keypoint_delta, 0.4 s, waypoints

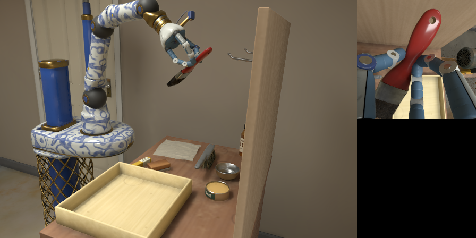R 48 97 897, 61 63 -48, -68 12 -72, 11, tips 0 -27 146, 4 5 146, -5 4 145. Camera 584, 1 31 95, 100 -3 0

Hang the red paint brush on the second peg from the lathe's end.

R568485475547470576553468522t500534481i468478464m534480465
